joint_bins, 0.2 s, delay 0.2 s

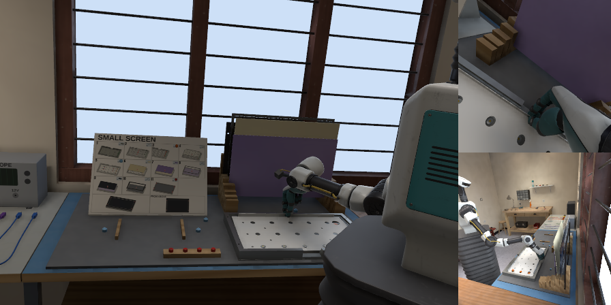R joints 22 30 65 9 -61 37, 513 -532 871, -1 6 -100, 72 -69 -5, 0, tips 15 41 124, 22 52 126, 7 51 124, -10 43 56, -22 42 50. Torso joints 440. Base. Camera -64 727 1433, 55 -80 -25, -81 -58 8

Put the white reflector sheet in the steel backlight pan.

134 128 117 133 129 123 1 128 128 128 128 128 128 128 128 128 128 128 128 128 128 128 128 128 128 128
